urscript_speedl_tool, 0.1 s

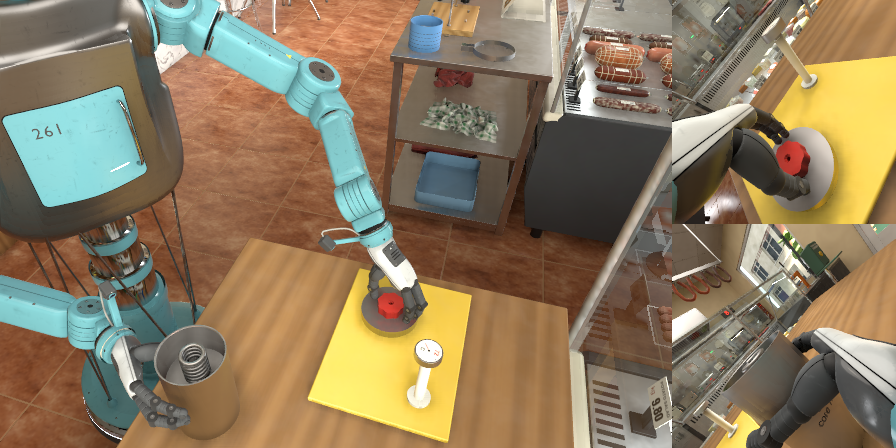R -214 683 423, 100 3 2, 2 0 -100, 96, tips 15 -22 117, 21 116 118, 4 116 119. L 112 754 616, 0 100 -1, -76 0 65, 66, tips 15 -6 125, 24 -87 125, 6 -87 125. Base. Camera 799, 0 67 75, 100 -1 0

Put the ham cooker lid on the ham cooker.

speedl(in_tool([0.000, 0.000, 0.000, 0.00, 0.00, 0.00]), a=5) # right
rq_move(0) # right
set_thumb([-0.001, 0.016, 0.005]) # right
set_index([0.000, -0.015, 0.005]) # right
set_middle([0.000, -0.018, 0.005]) # right
speedl(in_tool([0.000, 0.000, 0.000, 0.00, 0.00, 0.00]), a=5) # left
rq_move(102) # left
set_thumb([0.000, 0.000, 0.000]) # left
set_index([0.000, 0.000, 0.000]) # left
set_middle([0.000, 0.000, 0.000]) # left
set_base([0.000, 0.000, 0.00])
